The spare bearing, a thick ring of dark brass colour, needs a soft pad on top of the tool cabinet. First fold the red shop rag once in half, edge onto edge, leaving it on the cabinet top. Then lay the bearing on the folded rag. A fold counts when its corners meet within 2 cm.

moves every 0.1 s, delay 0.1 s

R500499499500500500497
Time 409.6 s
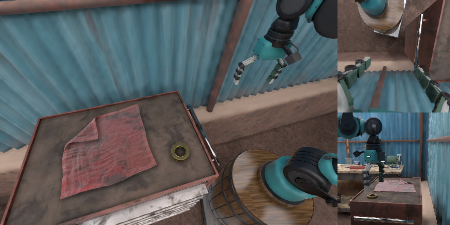C551 R579589358500600500400500495116

R493500498500501500500
R482502495500502500491
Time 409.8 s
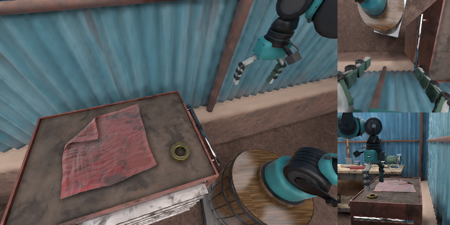C551 R578589357500600500400500495116

R469504492500502500500
R458506490500503500494
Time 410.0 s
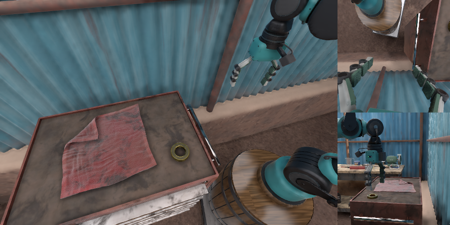C551 R573590356500600500400500497107

R451508489500505500500
R448508488500505501493
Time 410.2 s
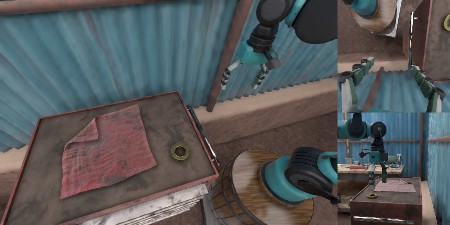C551 R563591354501600500400501500101

R448508488500504501500
R448508488499504501492
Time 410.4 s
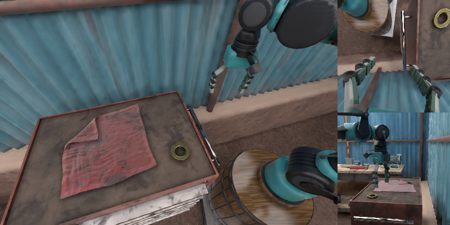C551 R551593351501600501400501503096

R448507487499505501500
R448508488500505501493
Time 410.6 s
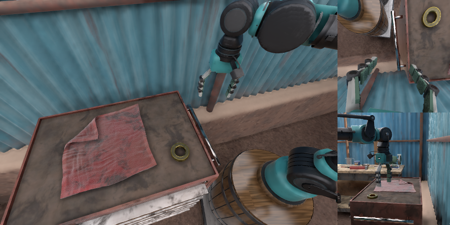C551 R540595349501600500400501507089

R448508488500505501500
R448508488499505501493
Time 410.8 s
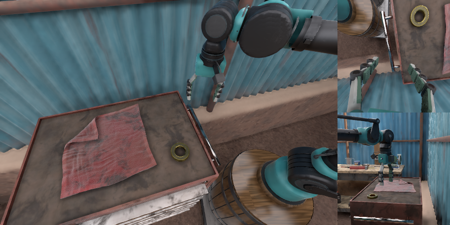C551 R531597346501600501400501510084

R448507488499504501500
R449507488500504502493
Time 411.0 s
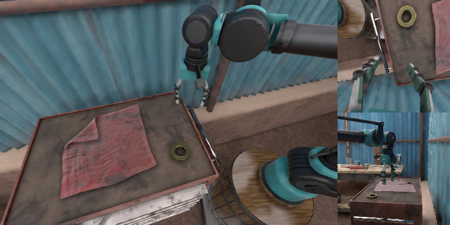C551 R517599343501600500401501514077

R449508488500505502500
R449508488500505501493
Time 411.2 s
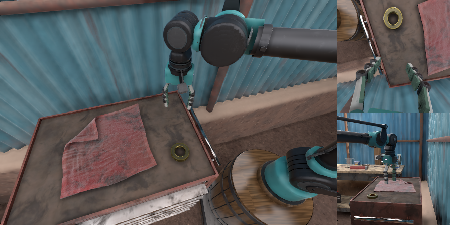C551 R505601340501600500402500518072

R449507488500505501500
R449507488499504501493
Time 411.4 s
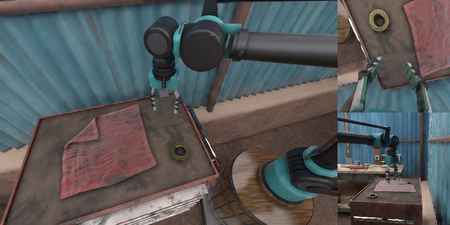C551 R493603338501600501402501521066

R449507488499504501500
R449508488500505501493
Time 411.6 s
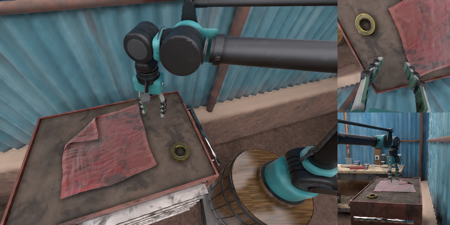C551 R482605335501600500403501525060

R450508488500505501500
R450507488500505501493
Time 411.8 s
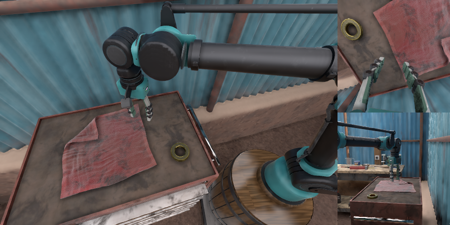C551 R473607333501600500404501527055

R450507488500505501500
R450507488500504501493
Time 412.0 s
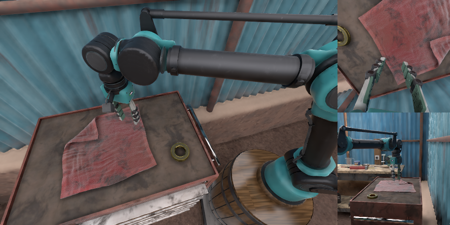C551 R458609330501600500405501532048

R451508488500504501500
R452511489500504501500
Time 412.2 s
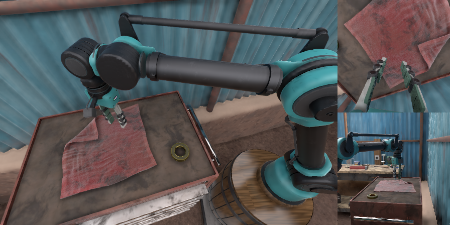C551 R450611328501600500406501534043

R457514490500504501500
R464517491500503501500
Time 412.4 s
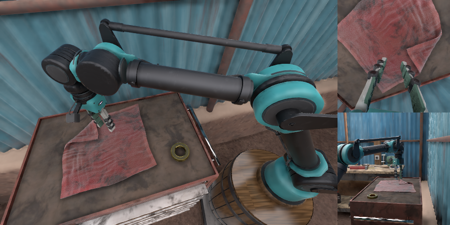C551 R436614325501600500408501538042

R472517493500502501500
R479514495
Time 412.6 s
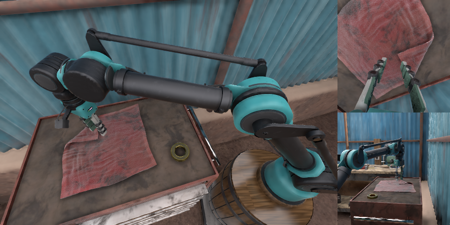C551 R429619323501600500408501540042

R488508496500501501500
R496502498
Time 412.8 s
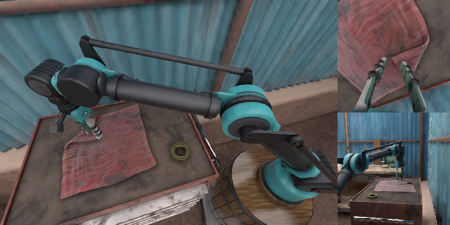C551 R424622322501600500409500541042

hold
hold
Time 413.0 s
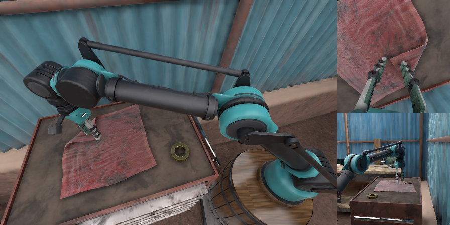C551 R424622322500600500409500541042

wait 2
R502497499
hold
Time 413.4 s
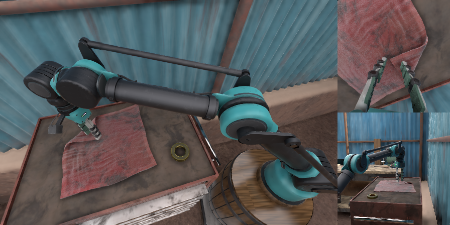C551 R424622322500600500409500541042

R502497499
hold
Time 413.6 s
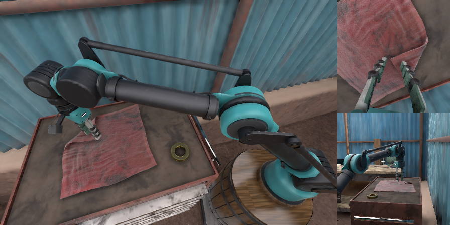C551 R424622322500600500409500541042

R501498500
hold
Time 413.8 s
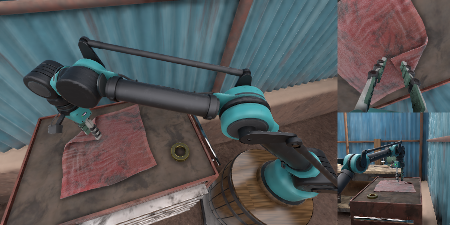C551 R424622322500600500409500541042

R501503500
R500509500500501500500
R500513500500502500500
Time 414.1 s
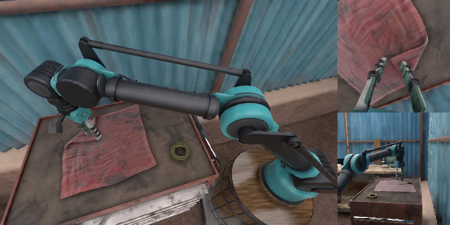C551 R424622322500600500409500541042

R500515500500502500500
R500510500500502500493
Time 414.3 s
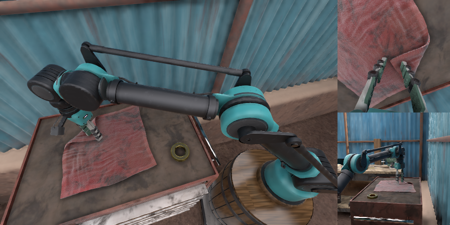C551 R424625322500600500409500542042

R499503501
R498499501500500500486
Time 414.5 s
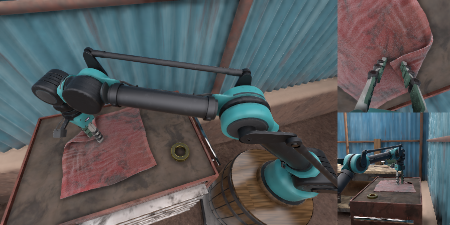C551 R424628322500600500410500544042

R497499501
R498499501500500500478
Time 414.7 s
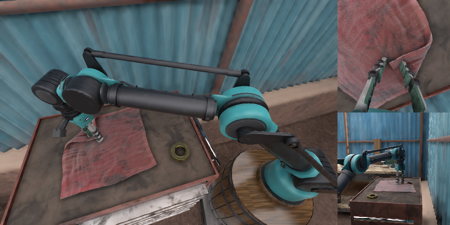C551 R423629322500600500410500544041

R498499501
R498500501500500500490
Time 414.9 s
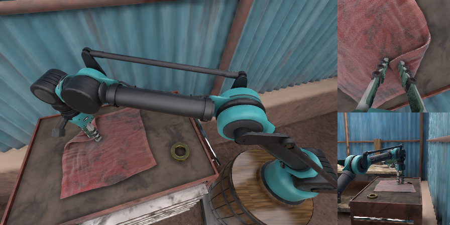C551 R422629323500600500410500544024

R498500501
R498500501500500500492
